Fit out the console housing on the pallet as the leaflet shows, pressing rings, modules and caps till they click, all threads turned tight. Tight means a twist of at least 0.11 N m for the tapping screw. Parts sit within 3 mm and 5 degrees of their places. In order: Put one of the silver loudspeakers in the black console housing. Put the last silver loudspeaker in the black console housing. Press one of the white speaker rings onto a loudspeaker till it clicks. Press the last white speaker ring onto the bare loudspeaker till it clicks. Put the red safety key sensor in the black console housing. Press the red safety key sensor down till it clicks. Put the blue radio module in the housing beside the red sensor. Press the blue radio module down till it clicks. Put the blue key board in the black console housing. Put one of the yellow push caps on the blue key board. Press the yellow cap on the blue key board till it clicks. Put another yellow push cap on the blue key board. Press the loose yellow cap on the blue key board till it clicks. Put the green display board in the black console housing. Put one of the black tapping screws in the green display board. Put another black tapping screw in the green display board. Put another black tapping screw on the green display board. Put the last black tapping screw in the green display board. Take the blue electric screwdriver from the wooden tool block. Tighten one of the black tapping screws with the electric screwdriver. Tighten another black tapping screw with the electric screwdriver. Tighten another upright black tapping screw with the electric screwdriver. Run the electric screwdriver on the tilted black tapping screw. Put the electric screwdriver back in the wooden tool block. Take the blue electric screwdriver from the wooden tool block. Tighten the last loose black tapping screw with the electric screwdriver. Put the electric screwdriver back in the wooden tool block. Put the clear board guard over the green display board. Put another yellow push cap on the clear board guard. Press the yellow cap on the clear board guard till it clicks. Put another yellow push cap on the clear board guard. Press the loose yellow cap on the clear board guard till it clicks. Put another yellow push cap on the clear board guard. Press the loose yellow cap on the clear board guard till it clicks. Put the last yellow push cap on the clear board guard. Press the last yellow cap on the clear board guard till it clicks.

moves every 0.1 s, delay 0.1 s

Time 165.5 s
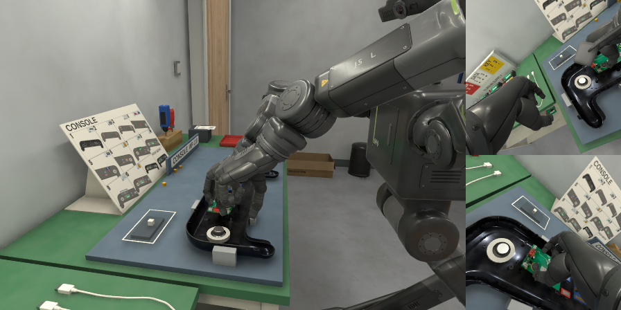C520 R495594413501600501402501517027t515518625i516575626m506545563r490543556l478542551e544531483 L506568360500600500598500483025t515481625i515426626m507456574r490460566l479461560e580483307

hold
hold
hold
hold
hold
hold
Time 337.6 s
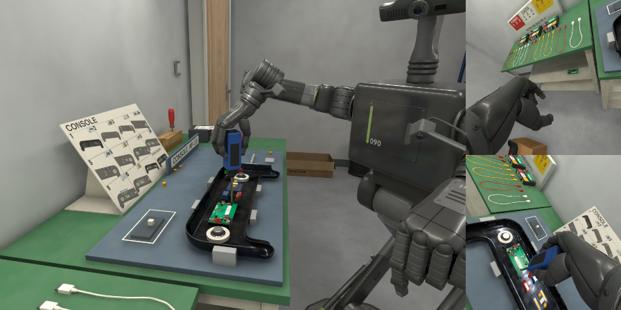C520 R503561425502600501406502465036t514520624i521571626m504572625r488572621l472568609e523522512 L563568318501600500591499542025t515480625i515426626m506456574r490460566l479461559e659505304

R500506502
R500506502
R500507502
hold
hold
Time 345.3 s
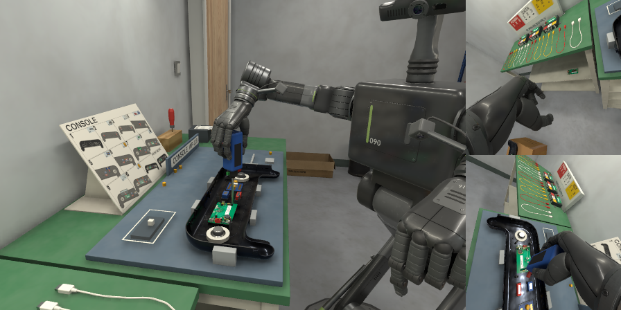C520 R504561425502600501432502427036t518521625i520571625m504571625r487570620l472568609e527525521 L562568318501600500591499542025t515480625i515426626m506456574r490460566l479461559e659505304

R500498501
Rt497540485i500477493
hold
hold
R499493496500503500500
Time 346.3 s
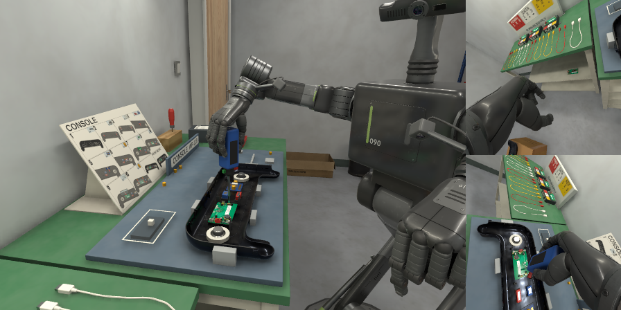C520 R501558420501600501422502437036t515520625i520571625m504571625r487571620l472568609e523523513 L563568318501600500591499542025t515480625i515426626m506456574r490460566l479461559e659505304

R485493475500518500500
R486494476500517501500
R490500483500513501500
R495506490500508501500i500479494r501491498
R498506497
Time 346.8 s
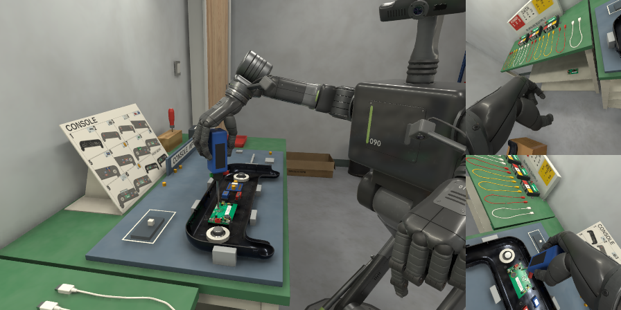C520 R494556407502600500407502462036t513520624i520570625m504572625r487572620l472568609e518519496 L562568318501600500591499542025t515480625i515426626m506456574r490460566l479461559e659505304

R500502500500501500500
hold
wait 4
Rt502540485
hold
hold
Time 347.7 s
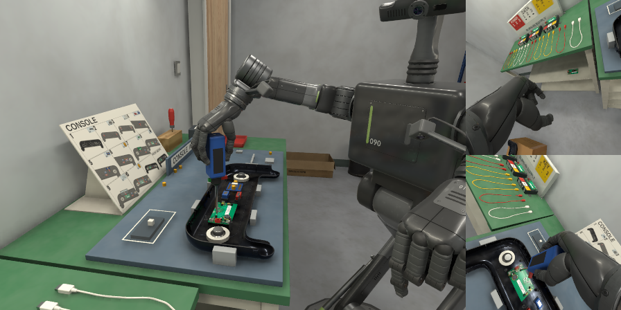C520 R493559406502600501406502465036t513520624i521570626m504572625r487573620l472568609e518520494 L562568318501600500591499542025t515480625i515426626m506456574r490460566l479461559e659505304

R501500502500500501500
R501502503
R501503503500500501500
R501502502
R501501501
R501501501
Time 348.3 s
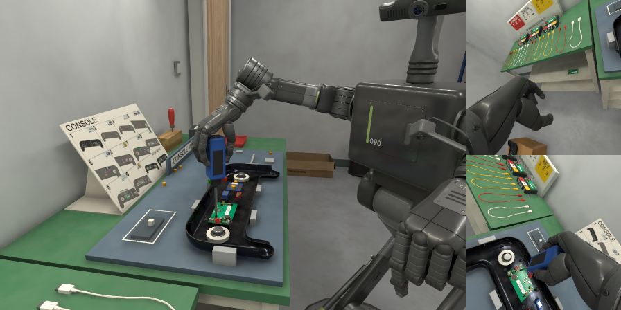C520 R493560407501600501406501465036t513520624i521570626m504572625r487573620l472568609e518521494 L562568318501600500591499542025t515480625i515426626m506456574r490460566l479461559e659505304

hold
hold
hold
Rt503540485r501491497
hold
hold
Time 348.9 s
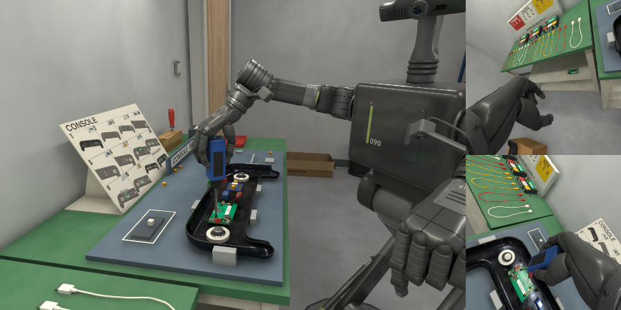C520 R493561407501600501406501465036t514520624i521570626m504572625r487572620l472568609e518521494 L563568318501600500591499542025t515480625i515426626m506456574r490460566l479461559e659505304

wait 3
R501500501
R501503501
R501505501
R500506502
R500506502501500500500
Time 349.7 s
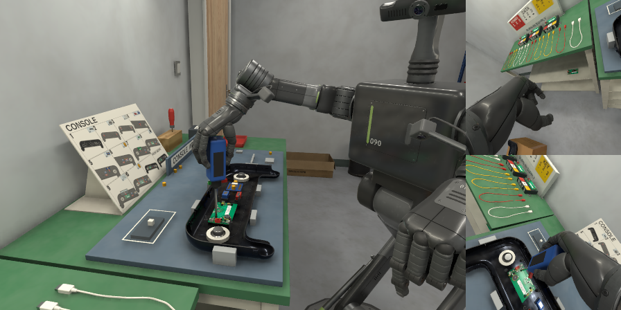C520 R493561406500600500406500465036t514520624i521570626m504572625r487572619l472568609e518521494 L563568318501600500591500542025t515480625i515426626m506456574r490460566l479461559e659505304

R500507502
hold
R500507502
R499507503
hold
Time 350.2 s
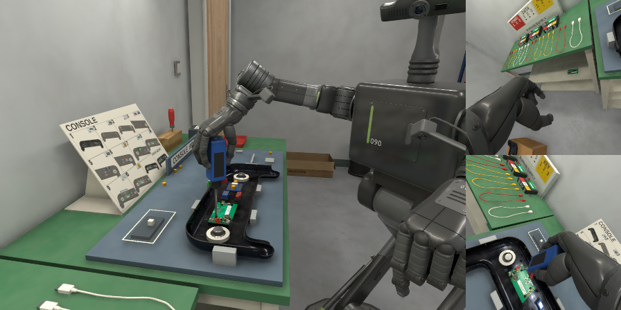C520 R493561406500600501406500465036t513520624i521570626m504572625r487573619l472568609e518521494 L563568318500600500591500542025t515480625i515426626m506456574r490460566l479461559e659505304

R499508503t506541485r501491498
hold
hold
Rt510541485i499481494r501490498
hold
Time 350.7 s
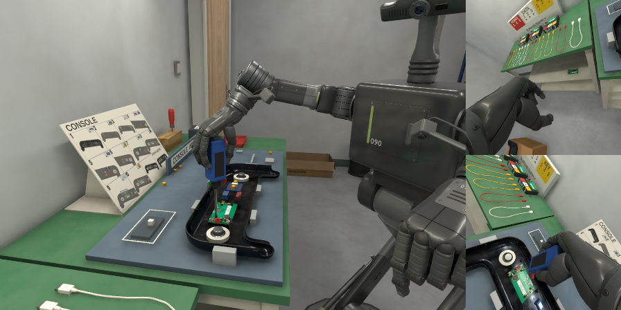C520 R493561406499600501407500464036t509520624i521569625m504573625r487575620l472568609e518521494 L563568318500600500591500542025t515480625i515426626m506456574r490460566l479461559e659505304

Rt512541485
hold
Rt514541485
R499508502
hold
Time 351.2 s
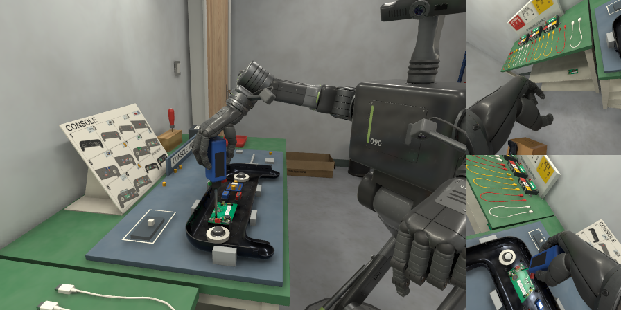C520 R493562406499600501407500464036t510520624i522569625m505573625r487575620l472568609e518522495 L563568318500600500591500542025t515480625i515426626m506456574r490460566l479461559e659505304

hold
hold
Rt513541485m499489497
R500508502
Rt514542484
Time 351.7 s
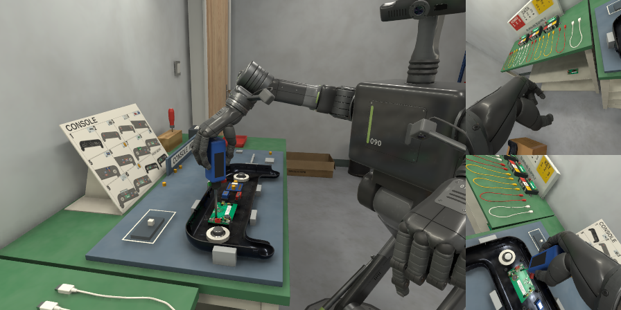C520 R493562407500600501407500464036t512520624i522569625m504573625r487574620l472568609e518522495 L563568318500600500591500542025t515480625i515426626m506456574r490460566l479461559e659505304

hold
hold
Rt503539485i499476492r501493498
Rt498537486i499474492r501494499
R500507503
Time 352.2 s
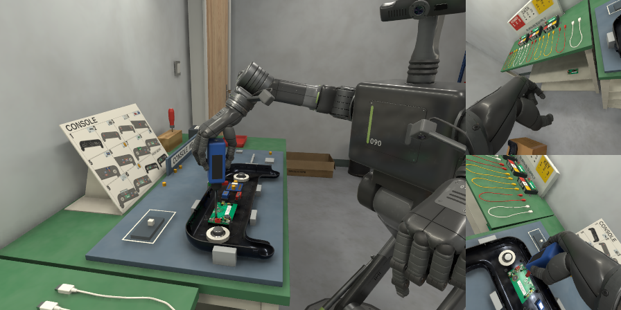C520 R493562406499600500406500465034t524522624i520573626m503571625r488568618l472568609e518522494 L563568318501600500591499542025t515480625i515426626m506456574r490460566l479461559e659505304

R500508503t496538486
Rt495538486
Rt494538486r501494499
hold
Rt494538485
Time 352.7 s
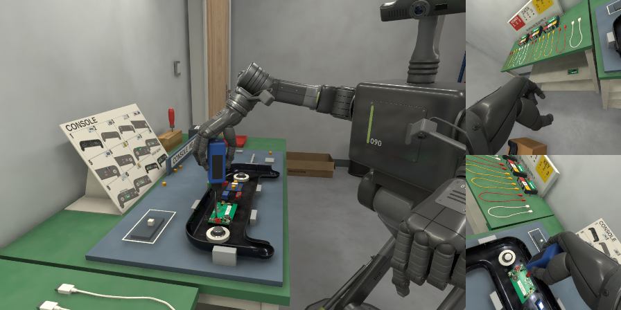C520 R493562406499600500406500465035t522522624i519572625m503571625r488568619l472568609e518522494 L563568318500600500591500542025t515480625i515426626m506456574r490460566l479461559e659505304

R500508503
hold
Rt495539485m501491497
Ri501478493r501492497
Rt510542485i500483495r500490497
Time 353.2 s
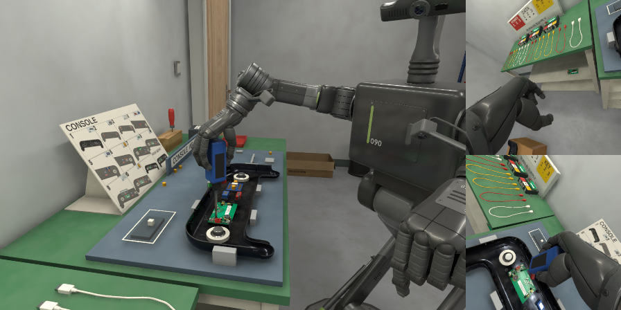C520 R493563406499600501407500464035t503518623i521566624m504572625r488576620l472568609e518522494 L563568318500600500591500542025t515480625i515426626m506456574r490460566l479461559e659505304

R499508504t522544485i499490497r500489497
Rt525544486
Rt525544485r500489497
R498508503t526545485i499489497r500489498
Rt527545484
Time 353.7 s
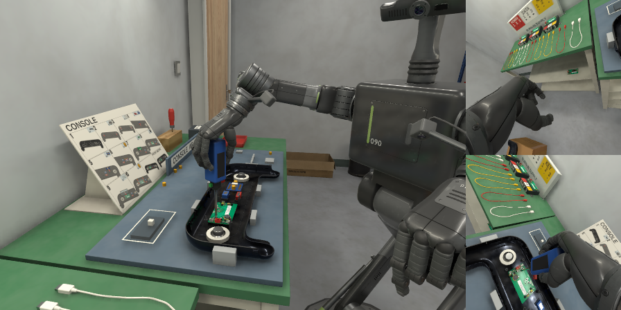C520 R493563406499600501407500463035t501518623i521565624m505572625r488577620l472568609e518522495 L563568318500600500591500542025t515480625i515426626m506456574r490460566l479461559e659505304

hold
hold
hold
R499504502
R499501502500502499500t526545483i499487496r499490498
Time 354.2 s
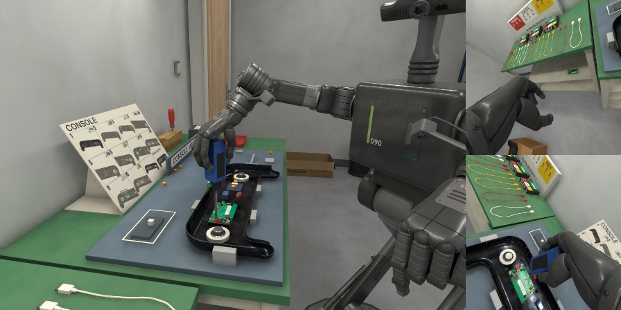C520 R493563406500600501407500462036t503518623i521566625m505573625r488577620l472568609e518522495 L563568318500600500591500542025t515480625i515426626m506456574r490460566l479461559e659505304

R499500502500496499500
R500500503500490500500
R501501503500486500500
R501501502500484500500i498484495m498489497r501491498
R501501502500484500500
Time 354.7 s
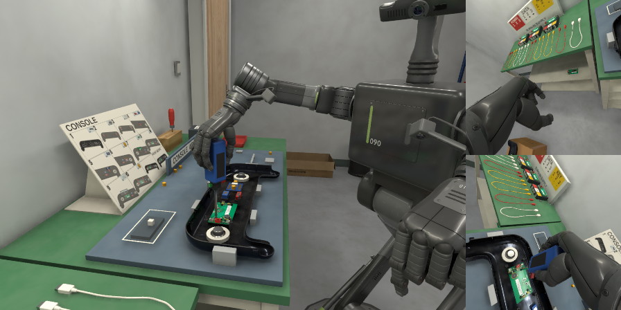C520 R494562407500600501415501447036t512520624i522569625m505573625r486574620l472568609e518523498 L563568318501600500591499542025t515480625i515426626m506456574r490460566l479461559e659505304

R501501502500484500500t517543483i498480494r501492498
R501501502500484500500
R502501501500483500500t512541483i499477493r501493498
R502501501500483500500t508540483r501493498
R502501502500484500500t505539484i499475492
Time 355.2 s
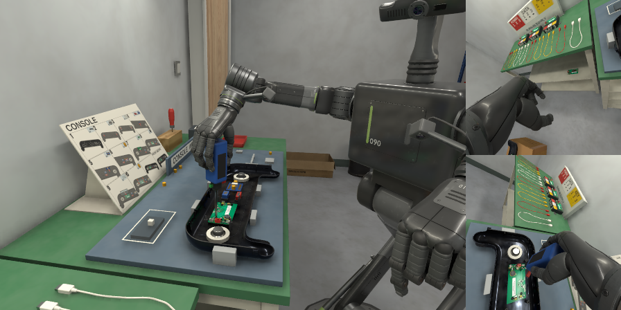C520 R494562408500600500436500423035t524522624i521573626m503571625r486569619l472568609e519526504 L563568318501600500591499542025t515480625i515426626m506456574r490460566l479461559e659505304

R501500502500490500500t501538485i499474492r501495499
R501500502500497500500t498538485m501492498
R500500501500508500500t496538485r501496499
R500500501501514500500t495538485r501495499
R500500501501512499500t495538485
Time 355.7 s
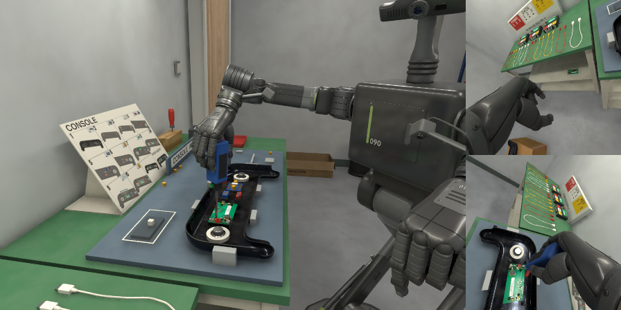C520 R494563408499600500441500419034t526523624i521573626m503570625r487567619l472568609e520527505 L563568318501600500591499542025t515480625i515426626m506456574r490460566l479461559e659505304

hold
Rt497539485
R500501501500501500500
Rt496539485i499475492r502493498
hold
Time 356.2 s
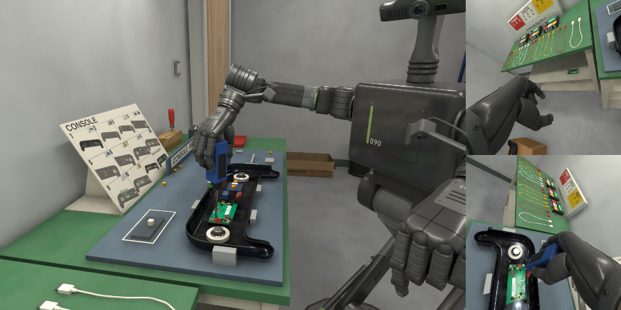C520 R494562408499600500435500424035t522522625i521572626m503571625r486568620l472568609e519526504 L563568318501600500591499542025t515480625i515426626m506456574r490460566l479461559e659505304

Rt495539484m501491497
hold
hold
R500496502t494539485i500476493r501493498
R500493502
R500493501
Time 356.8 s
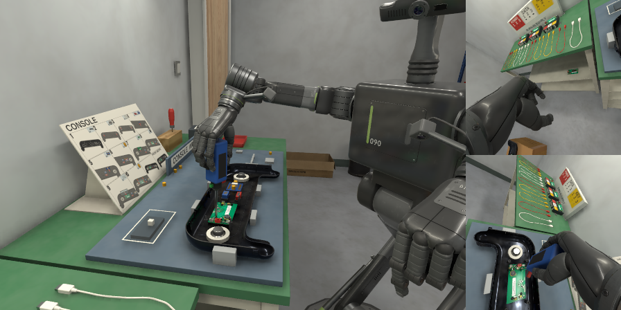C520 R494562408500600501435500424036t518521624i521571625m504572625r487571620l472568609e519526504 L563568318501600500591499542025t515480625i515426626m506456574r490460566l479461559e659505304

hold
hold
R501497501
hold
hold
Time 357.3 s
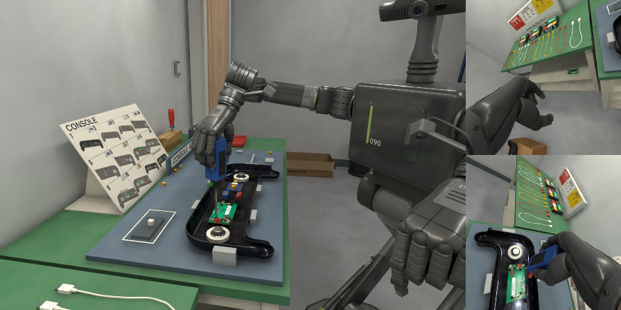C520 R494561408500600501435500424036t515520625i522570625m504572625r486572620l472568609e519525504 L563568318501600500591499542025t515480625i515426626m506456574r490460566l479461559e659505304

hold
R503493500500503500500
R505489499500508500500
R508488497500513500500
R510491496500517500500
R511493495500518500500e498485485
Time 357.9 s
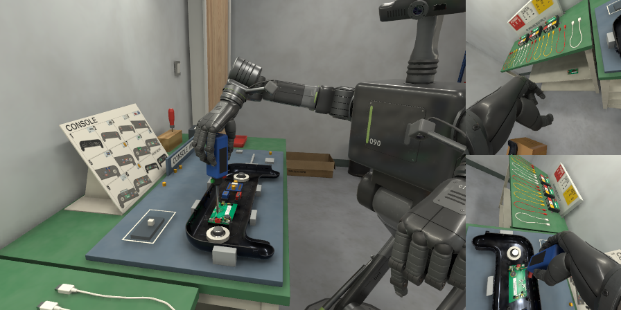C520 R496558407500600501426501433036t515520625i522570625m504572625r486572620l472568609e519522501 L562568318501600500591499542025t515480625i515426626m506456574r490460566l479461559e659505304

R511494495501519501500e498485482
R511494495501519500500
R511495495500519500500
R508501497500514500500
R506506499500509500500
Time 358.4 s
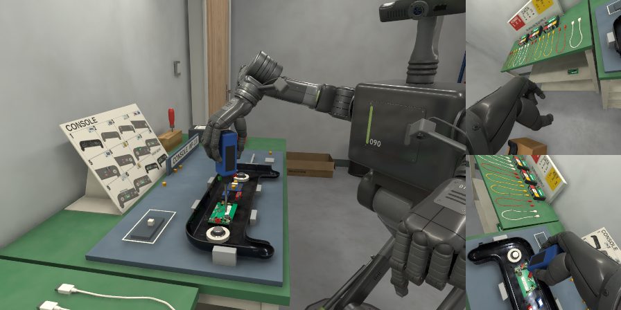C520 R500556404501600501409501458036t515520625i522570625m504572625r486572620l472568609e518518493 L563568318501600500591499542025t515480625i515426626m506456574r490460566l479461559e659505304

hold
R502501501500502500500
hold
hold
hold
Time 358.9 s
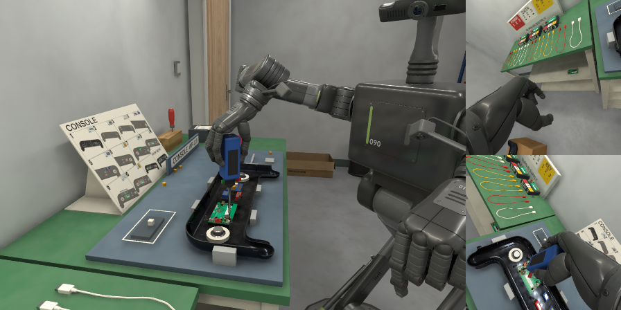C520 R502558403501600501406501466036t515520625i522570625m504572625r486572620l472568609e518518490 L562568318501600500591499542025t515480625i515426626m506456574r490460566l479461559e659505304

hold
R500498502
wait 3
R501501502
R500503503501500500500
R500504503
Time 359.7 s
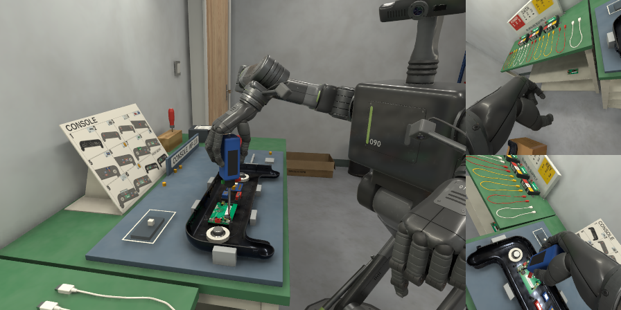C520 R502559403501600501406501466036t515520625i522570625m504572625r486572620l472568609e518518491 L563568318501600500591499542025t515480625i515426626m506456574r490460566l479461559e659505304

R500502503
R501501502
R501500501
R501500501
hold
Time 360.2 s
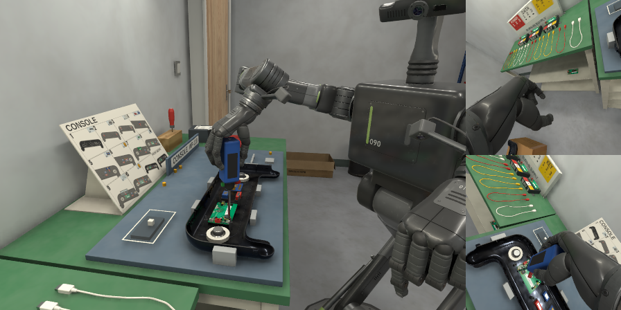C520 R502561404501600502406501466036t515520625i522570625m504572625r486572620l472568609e518519491 L563568318501600500591499542025t515480625i515426626m506456574r490460566l479461559e659505304

hold
hold
hold
R501499502
R501502502
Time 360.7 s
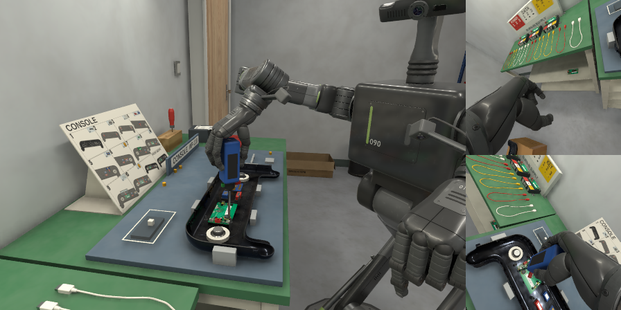C520 R502561404501600502406501466036t515520625i522570625m504572625r486572620l472568609e518519491 L563568318501600500591499542025t515480625i515426626m506456574r490460566l479461559e659505304

R501505501
R500506501
R500505501
R501507502
hold
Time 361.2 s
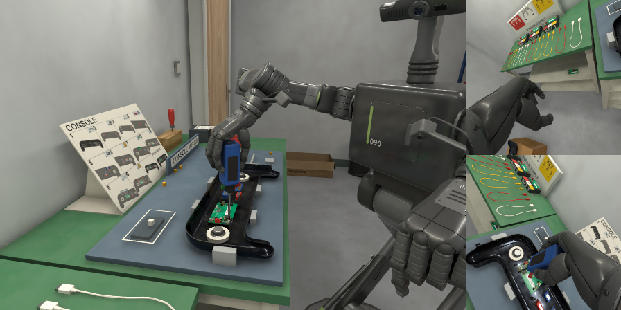C520 R502563404500600501406501466036t515520625i522570625m504572625r486572620l472568609e517520491 L563568318500600500591500542025t515480625i515426626m506456574r490460566l479461559e659505304

R500507502
hold
R499507502
Ri498479494r503491497
hold
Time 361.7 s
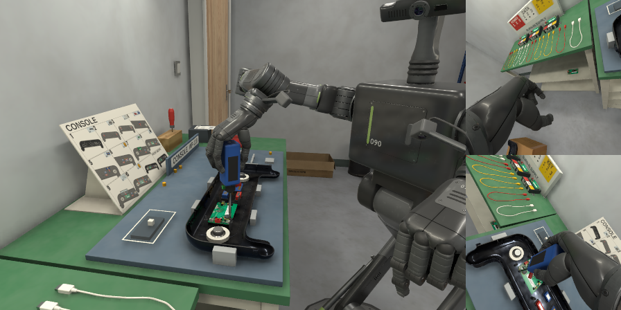C520 R502563404500600501406501466036t515520624i522570625m504572625r487572620l472568609e517520491 L563568318500600500591500542025t515480625i515426626m506456574r490460566l479461559e659505304

hold
hold
hold
R499508502
hold
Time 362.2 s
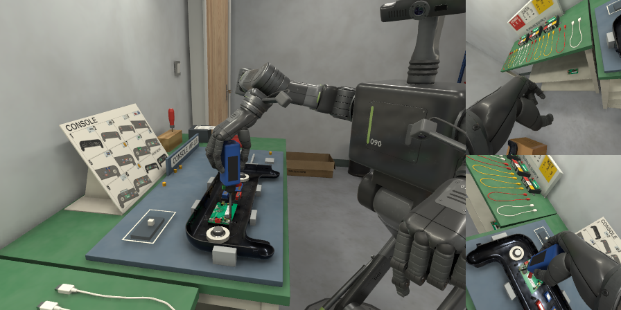C520 R502563404500600501406501466036t515520624i520571626m504572625r488573620l472568609e517520491 L563568318500600500591500542025t515480625i515426626m506456574r490460566l479461559e659505304

hold
R500507503
hold
hold
hold
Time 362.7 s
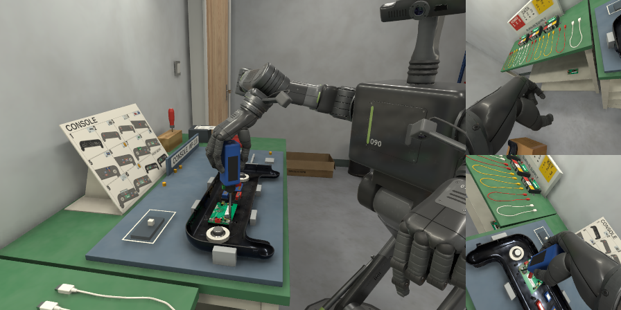C520 R502563404500600501406501466036t515520624i520571626m504572625r488573620l472568609e517520491 L563568318500600500591500542025t515480625i515426626m506456574r490460566l479461559e659505304

R499508502
hold
R499507502
hold
hold
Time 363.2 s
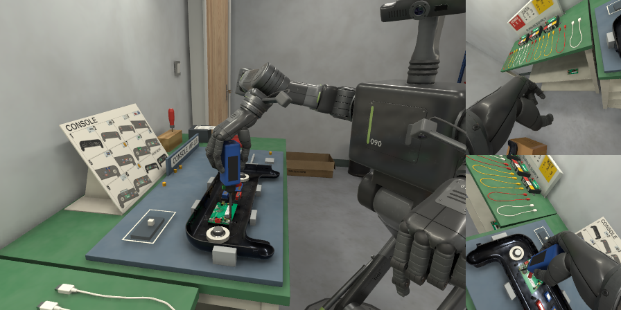C520 R502563404500600501406501466036t515521624i520571626m504572625r488573620l472568609e517520491 L563568318500600500591500542025t515480625i515426626m506456574r490460566l479461559e659505304

hold
hold
R500508502
hold
hold
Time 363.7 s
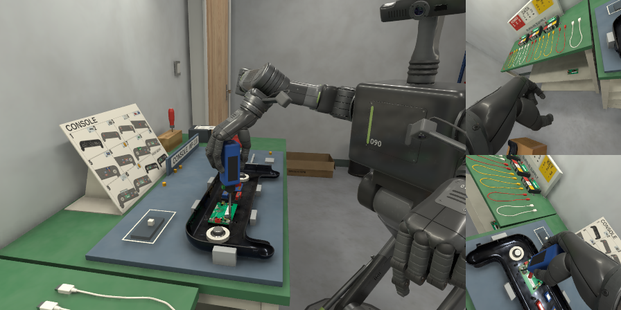C520 R502563404500600501406501466036t515521624i520571626m504572625r488573620l472568609e517520491 L563568318500600500591500542025t515480625i515426626m506456574r490460566l479461559e659505304

hold
hold
R499507502
hold
Rt501540485r501491498
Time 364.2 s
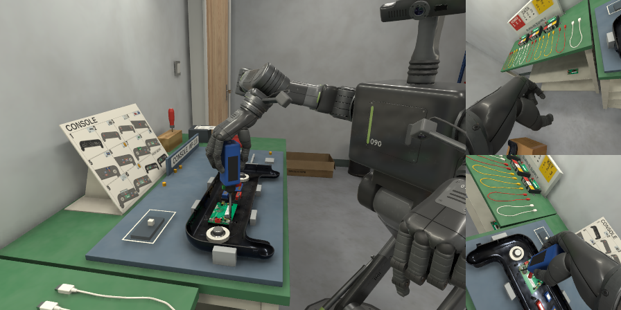C520 R502563404500600501406501466036t515521624i520571626m504572625r488573620l472568609e517520491 L563568318500600500591500542025t515480625i515426626m506456574r490460566l479461559e659505304

hold
hold
R500508503
hold
hold
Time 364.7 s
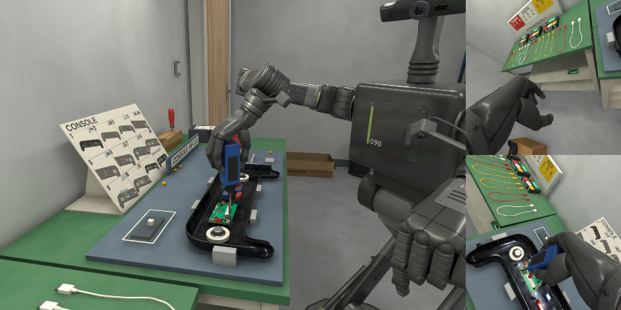C520 R502563404500600501406500466036t515521624i520571626m504572625r488573620l472568609e517520491 L563568318500600500591500542025t515480625i515426626m506456574r490460566l479461559e659505304

R499508502
hold
hold
hold
R499507502
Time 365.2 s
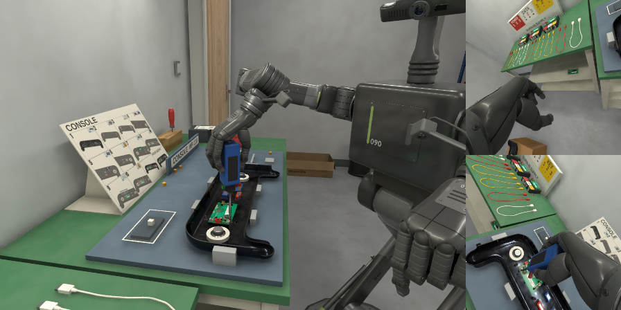C520 R502563404500600501406501466036t515521624i520571626m504572625r488573620l472568609e517520491 L563568318500600500591500542025t515480625i515426626m506456574r490460566l479461559e659505304

hold
hold
hold
hold
hold
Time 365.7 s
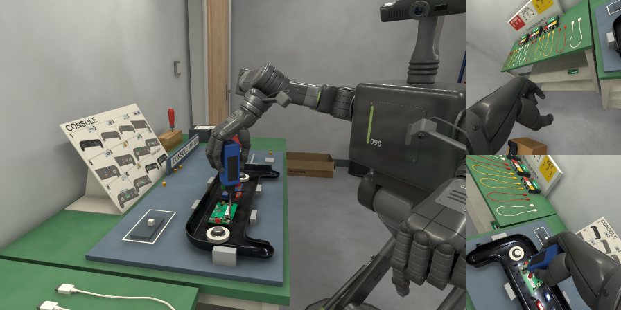C520 R502563404500600501406501466036t515521624i520571626m504572625r488573620l472568609e517520491 L563568318500600500591500542025t515480625i515426626m506456574r490460566l479461559e659505304

hold
R500508502
hold
hold
hold
